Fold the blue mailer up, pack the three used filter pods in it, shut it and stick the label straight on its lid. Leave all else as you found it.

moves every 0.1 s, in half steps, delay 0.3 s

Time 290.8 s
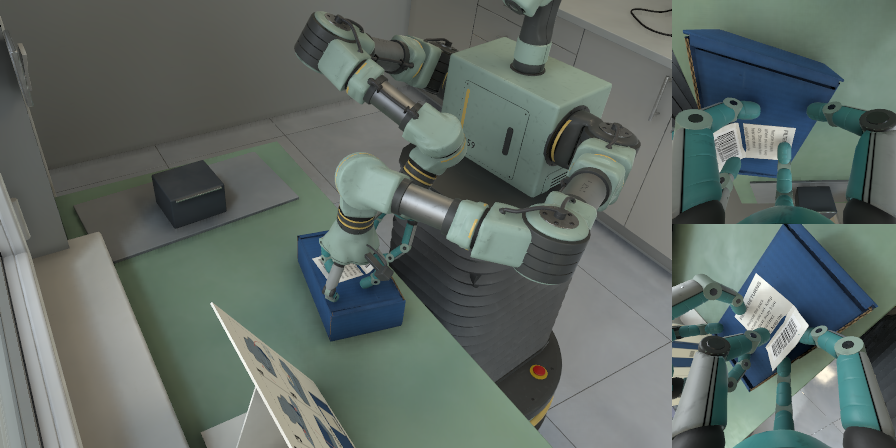C539 R521685466453585476571553546037t500473646i523513646m477513646e498610522 L509688446492599507456503410058t500536638i533481639m467482639e578634415

R499498503497504499500t500505500m504498500 Lt500501501
R499500503496508497500t500505500i496498500
R499500503496508497500t500505500i496498500m504498500
R499500503496508497500t500505500m504498500
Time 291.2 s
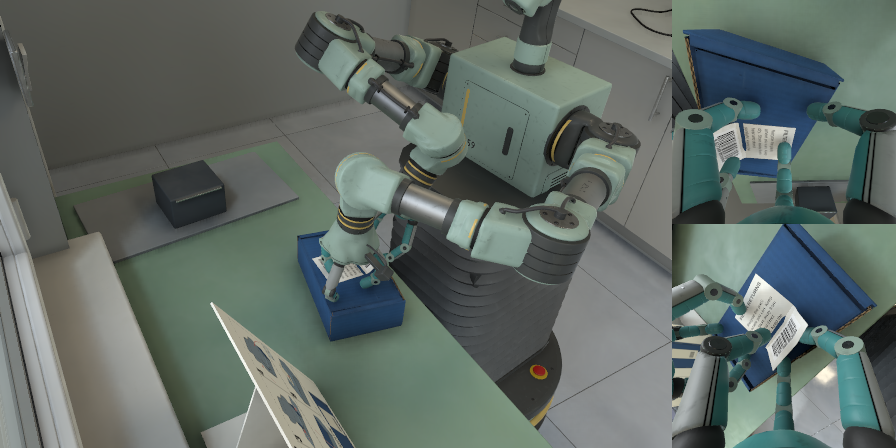C539 R521685466453585477571553546034t500475647i522513646m478513646e499609522 L509688446492599507456503410059t500536638i533481639m467482639e578634415

R499498503495508498500t500505500i496498500m504498500
R499498503495508498500t500505500i496498500m504498500
R499498503496508497500t500505500i496498500m504498500
R499498503497506499500t500505500i496498500m504497500
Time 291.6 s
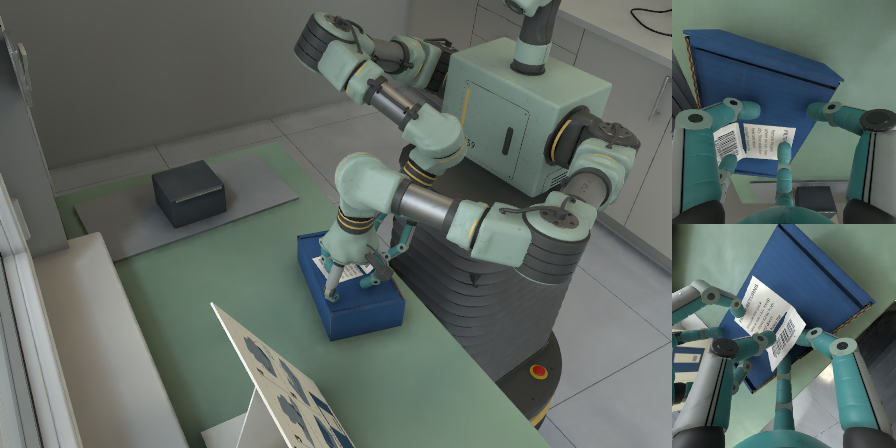C539 R521685466453585477574552542023t500482647i518510646m483510646e498610522 L509688446492599507456503410059t500537638i533481639m467482639e578634415

Rt500505500i496498500m504497500
Rt500505500i496498500m504497500 Li501499501
Rt500505500i496497500m504498500
Rt500505500i496497500m505498500
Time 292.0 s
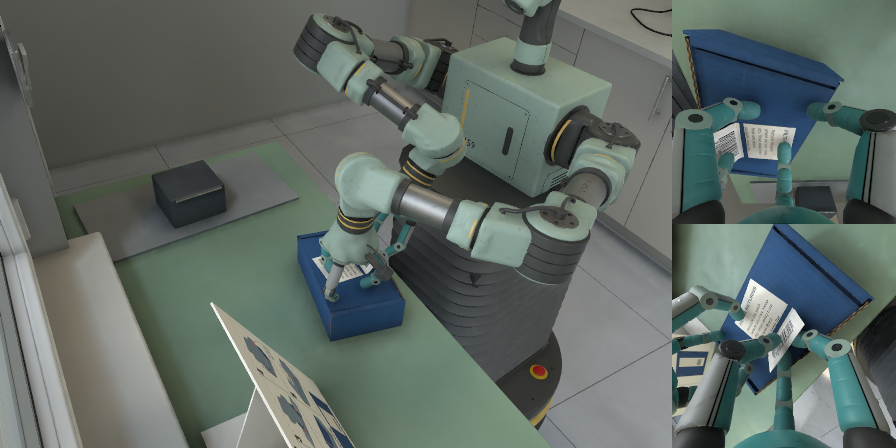C539 R521685467453585477576553538013t500488647i514508646m487508647e498611522 L509688446492599507456503410059t500537638i533481639m467482639e578634415

Rt500500499i496497500m505497500
Rt500499499i500499500m505496499
Rt500503499i499499499m503498499
R498500501t500509497i493496496m508495495
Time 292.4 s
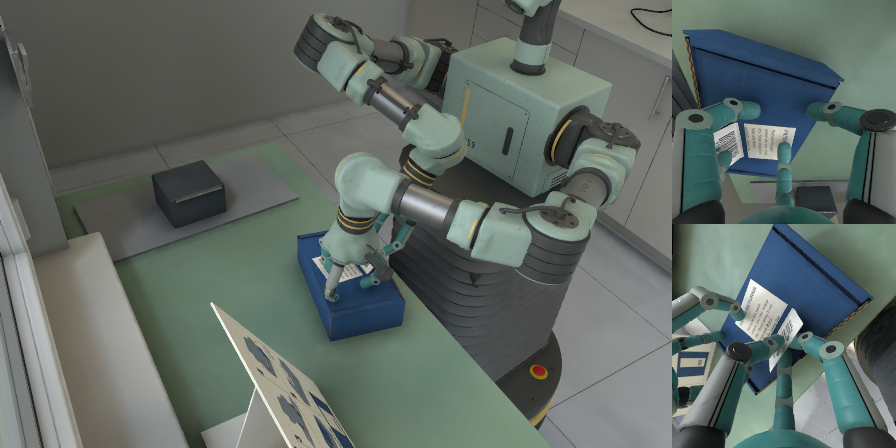C539 R521685467452585477576553538005t500492647i510506647m490506647e498610522 L509688446492599507456503410059t500537638i532481639m467482639e578634415

Rt500513494i487493492m514492491
Rt500515492i484490490m517489488
Ri486490490m515489489
Ri487490491
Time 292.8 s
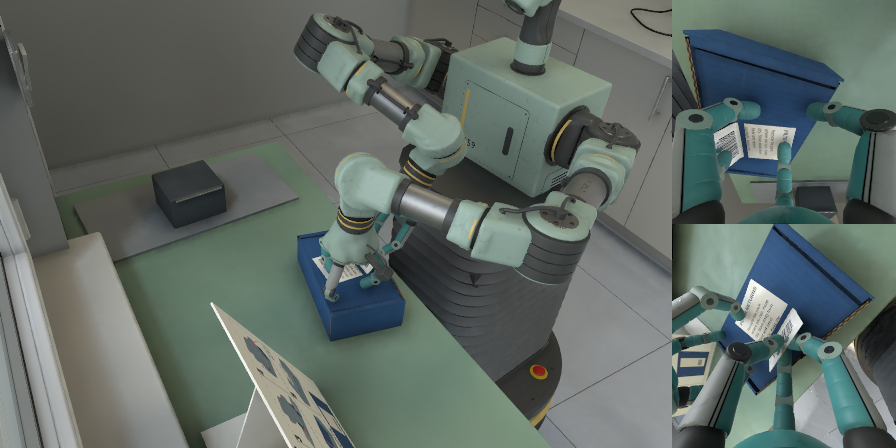C539 R521685467452585477576553538001t500492647i507505646m493505647e498610522 L509688446492599508456503410058t500537638i532481639m467482639e578634415

hold
Ri488490491
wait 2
R501496502
R501494502
R501490502t500514492m513489490
R501488502
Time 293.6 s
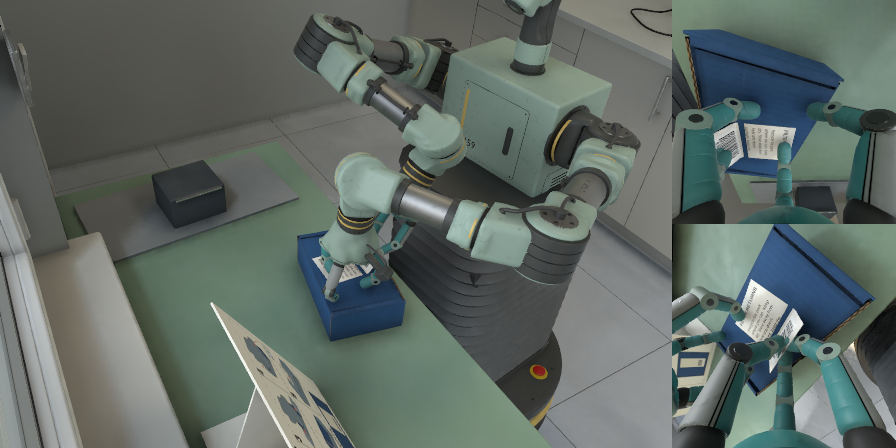C539 R520685466452585477576553538000t500493647i506505645m494505646e498611522 L509688446492599508456503410059t500537638i532481639m467482639e578634415

R501488502
R499490503
R499490503
R499490503
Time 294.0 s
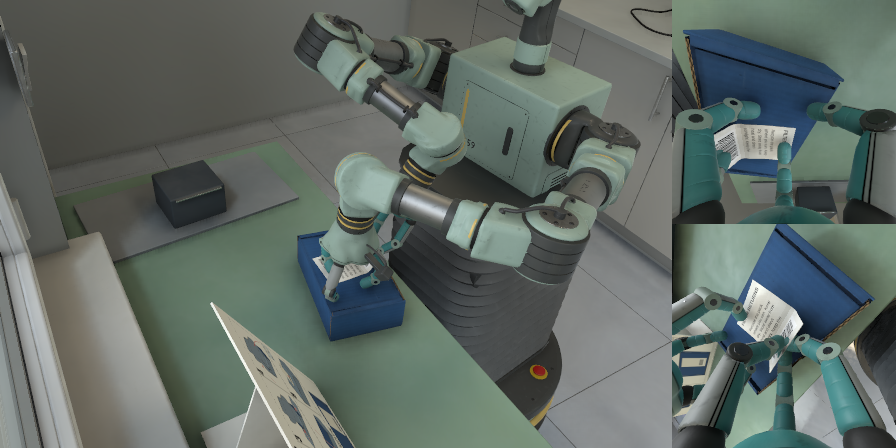C539 R520684466452585477576553538000t500493647i506505645m494505646e498610522 L509688446492599508456503410059t500537638i532481639m467482639e578634415

hold
hold
R501496502
hold
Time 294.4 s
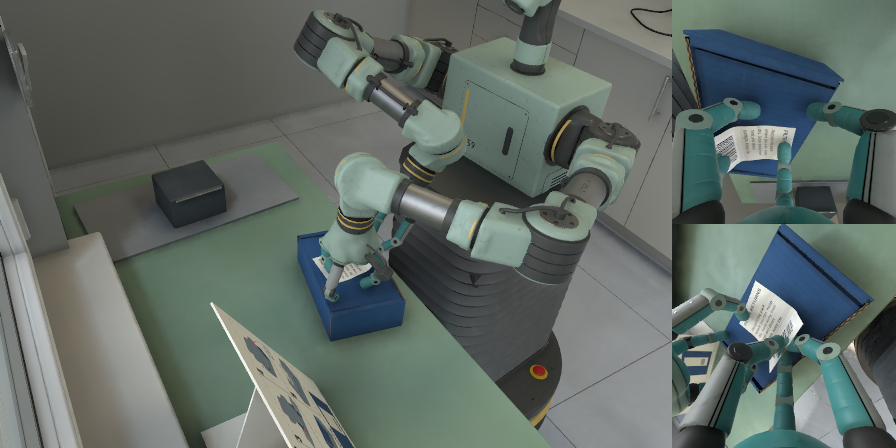C539 R520683466452585477576553538000t500493647i506505645m494505646e498609522 L509688446492599508456503410058t500536638i532481639m467482639e578634415

Ri489490491m512488490
Lt500502501
R501496502
R498492501 Li502499500
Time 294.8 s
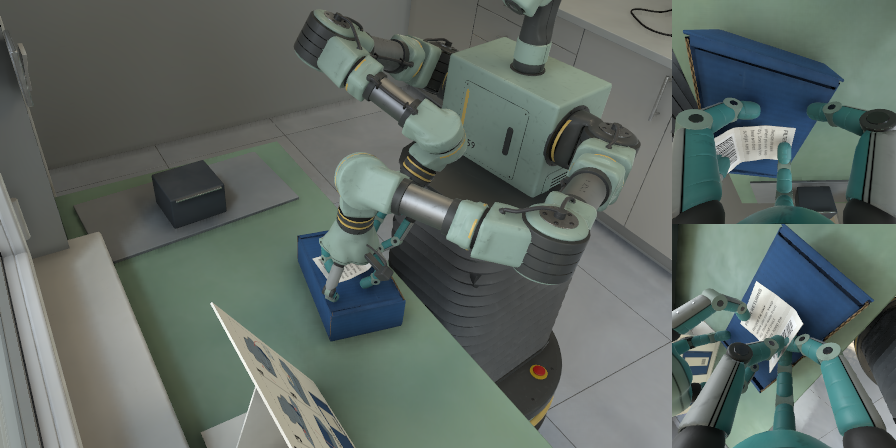C539 R520682466452585477576553538000t500493647i506505645m494505646e498609523 L509688446492599508456503410059t500536638i532481639m467482639e578634415

R498488501
R496484500
R495482498 Lt500501502
R493482499
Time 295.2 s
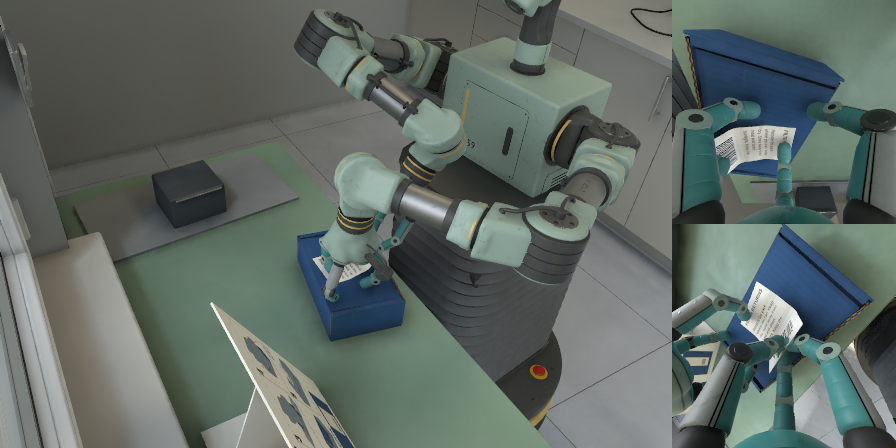C539 R520682466452585477576553538000t500493647i506504645m494504646e498609523 L509688446492599508456503410059t500537638i533481639m467482639e578634415

R493482499 Li501499501
R496484500t500515491i490490492m511488491
R496484500 Li500500501
R498486501 Li499500500
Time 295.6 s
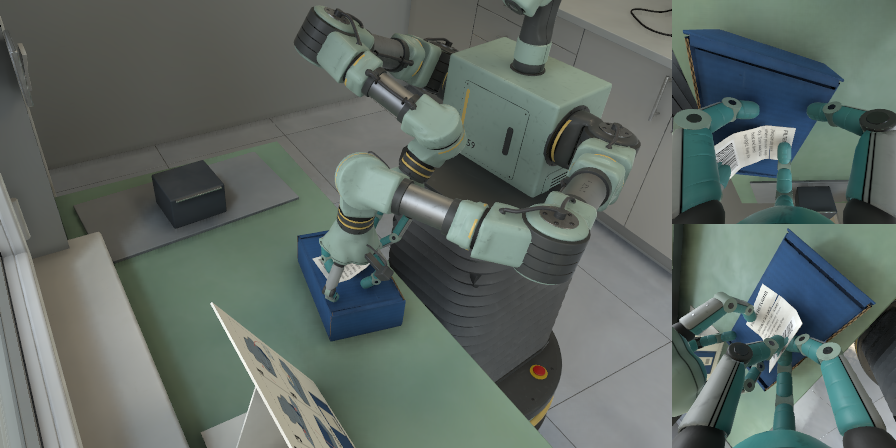C539 R519680466452585477576553538000t500493647i506504645m494504646e498608524 L509688446492599507456503410059t500536638i534481639m467482639e578634415

R498484501
R499484503 Lt500502501
R498484501 Li499501500
hold
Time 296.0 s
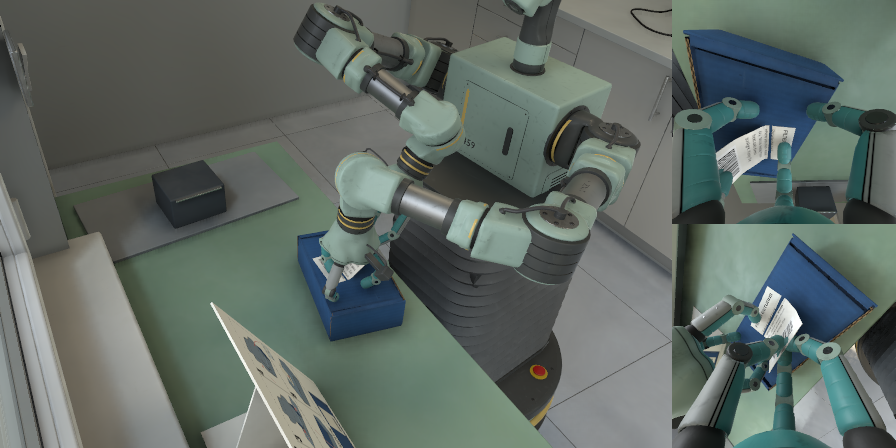C539 R518678465452585477576553538000t500493647i506504645m494504646e498607524 L509688446492599507456503410059t500536639i533481639m467482639e578634415

R501490502 Lt500504502
hold
Lt500505502
hold
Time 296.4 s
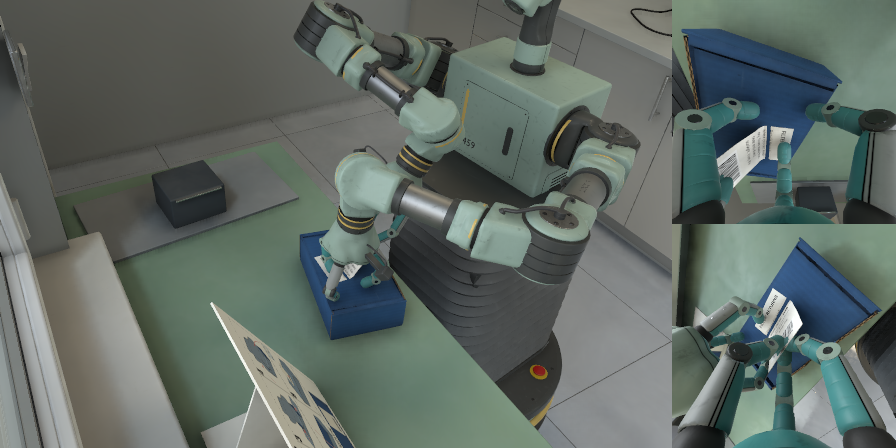C539 R518677465452585477576553538000t500493647i506504645m494504646e498606525 L509688446492599508456504410058t500535638i533481639m467482639e578634415

R502494504
Rt500516491i491490493 Lt500505502i499501501
R496494502501500497500
R492492497 L500508500
R486490494503500494500 Lt500505502
R480490492504500491500
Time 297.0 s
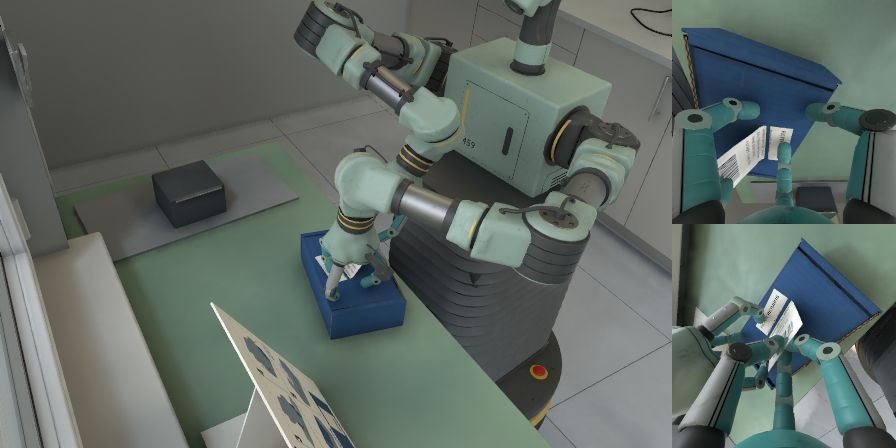C539 R518676465452585477576553538000t500493647i506504645m494504646e498605525 L509688446492599508456504410058t500535638i533481639m467482639e578634415

R477488492505500488500 Lt500506502
R477488492505500488500t500516490m510488492
R477490492505500488500
R481490494505500488500
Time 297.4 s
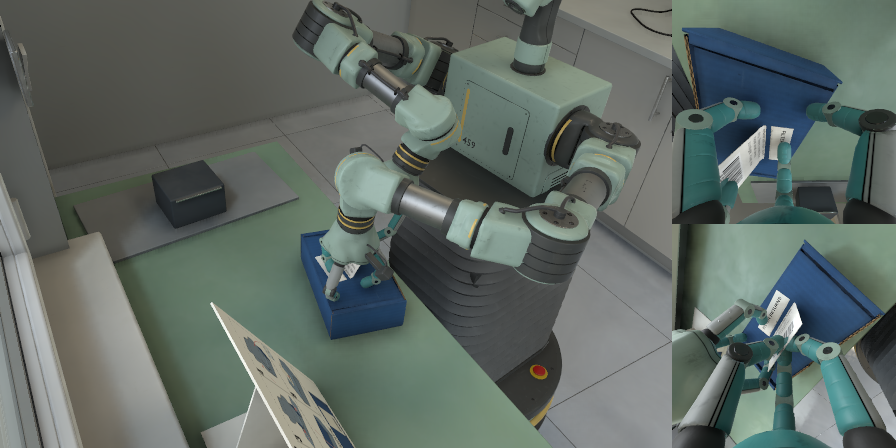C539 R516675464455586478577550539000t500493647i506504645m494504646e497606526 L509688446493599508456504410058t500536638i533481639m467482639e578634415

R486490496
R493488499
R497488499
R500490500
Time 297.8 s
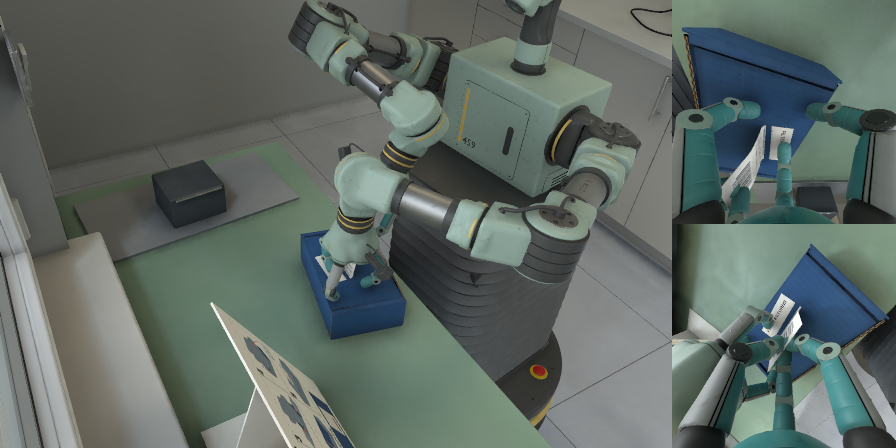C539 R513674463460589481580545540000t500493646i506504645m494504646e494607528 L509688446493599508456504410058t500536638i533481639m467482639e578634415

R501490502t500514493i487492491m515491490 Li499500500
R501490502 Lm500499500
hold
hold
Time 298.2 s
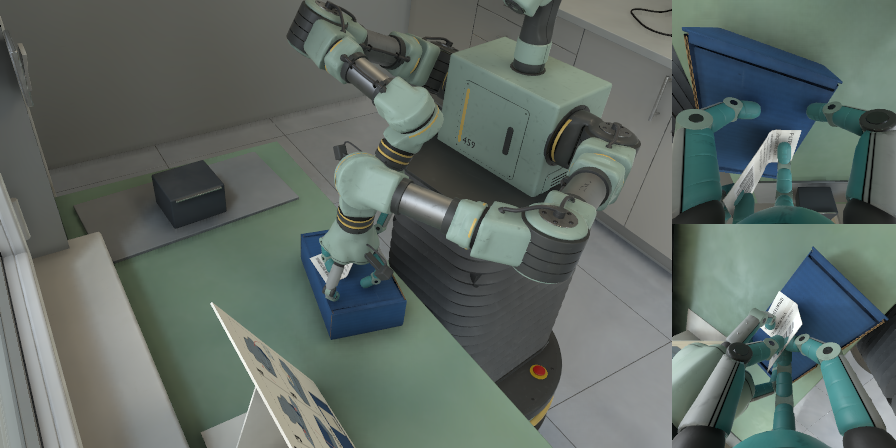C539 R512673463462591482581542540000t500493646i506504645m494504646e494607529 L509688447493599508456504410058t500536638i533482639m467482639e578634415

Lt500506502
hold
hold
R510492506499500503500
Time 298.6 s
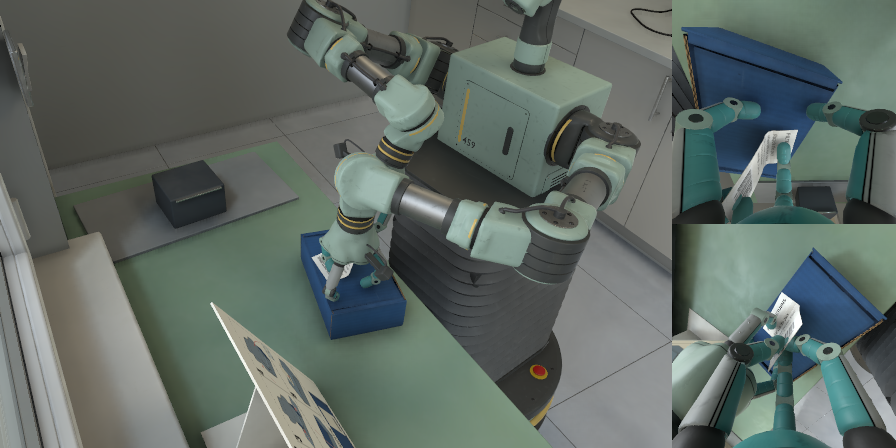C539 R512672463462591482581542540000t500494647i506505645m494505646e494606529 L509688446492599508457504410058t500536638i533482639m468481639e578634415

R520488512497500506500
R531480515495502512500
R535472515494504514500t500513492i487490491m514489489 Lm499501501
R534466514494510514500i487491491m514490489 L503508501t500505502
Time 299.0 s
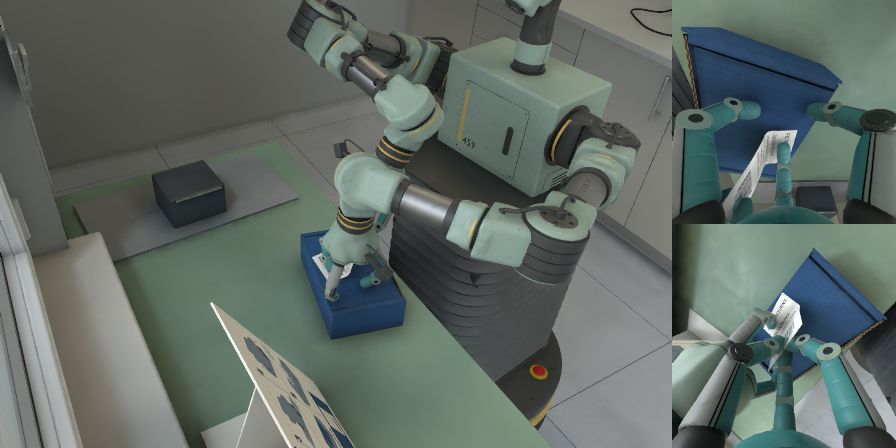C539 R512672463462591482581542540000t500494647i506505645m494505646e494606529 L509688446492599508456504410058t500536638i533482639m468481639e578634415

R531462508494514514500 L503506501i500500501
R522458504496522509500 L502492499t500504502
R518456500498526505500 L504478498i501499501
R511466499499522503500 L506466486498502496500
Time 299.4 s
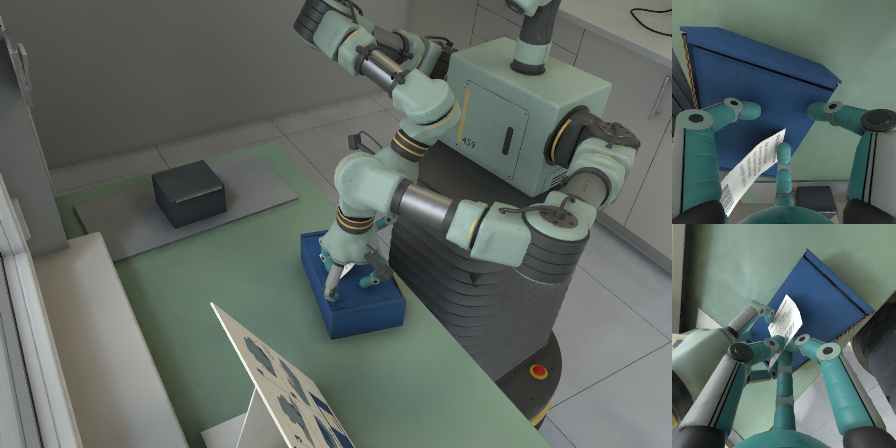C539 R517668465456587480579549537000t500494647i506505645m494505646e498602528 L509688446492599508456504410059t500537638i532482639m467481639e578634415

L511458474492506493500t500500501
L514458459487510489500t500498500
L517464450485510488500t500497499i500500499
L513474461488508490500
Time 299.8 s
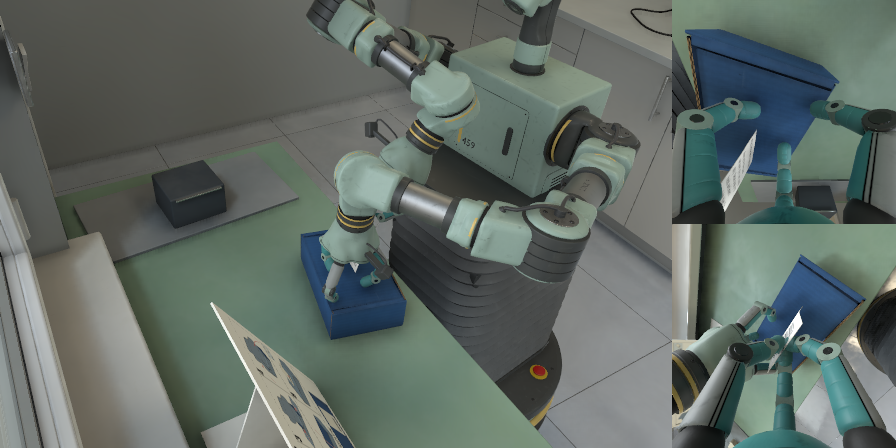C539 R519663465450585483580552528000t500494647i506505645m494505646e504596526 L509687446493599508456504410061t500540639i532481640m467481639e578633415

hold
L504492491
hold
hold
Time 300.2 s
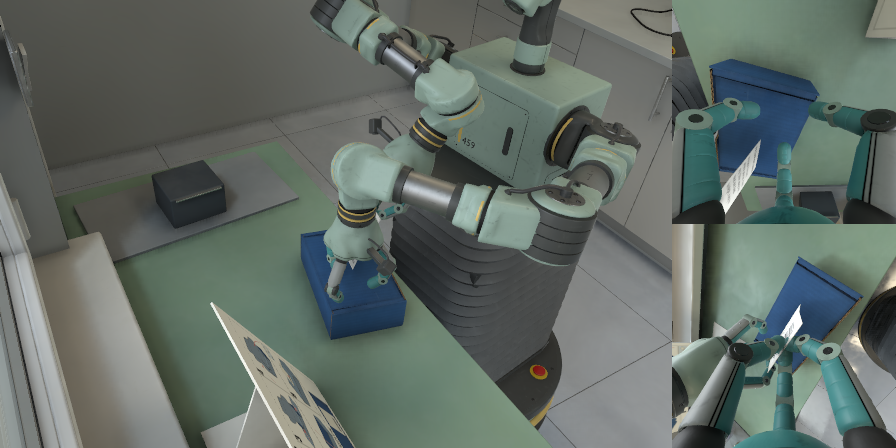C539 R520661465449585485581553525000t500494647i506505645m494505646e505595525 L511681439499600502452501412060t500538639i533481639m467481639e579626416

hold
R480500492
R461502482499502498500
R443504474
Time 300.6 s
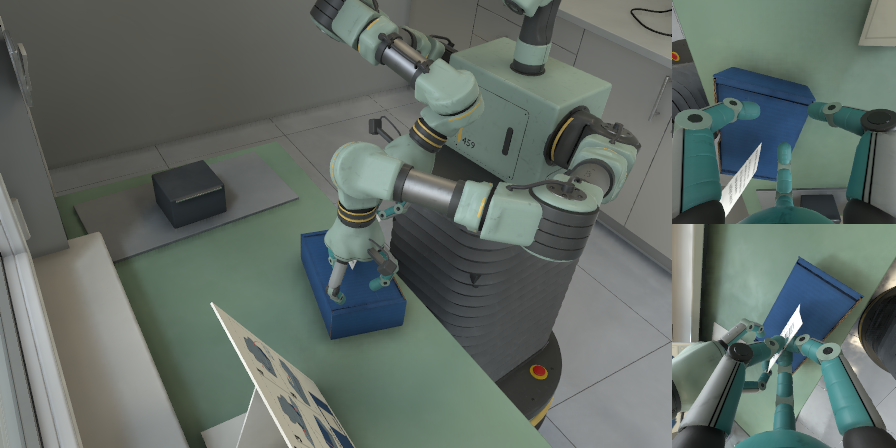C539 R520661465449585485581553525000t500494647i506505645m494505646e505595525 L512681437500600500451500413060t500538639i533481639m467481639e579625417

R438506472497504499500
R449514477
R470522486
R499526498
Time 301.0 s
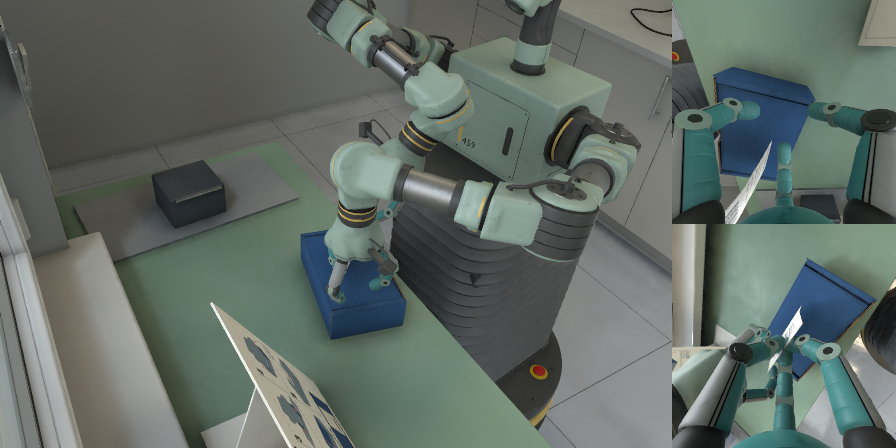C539 R515662462450585486582552524000t500494647i506505645m494505646e504597526 L512681437500600500451500413060t500538639i533481639m467481639e579625417

R522528507
R536530513
R541532514
R540536515
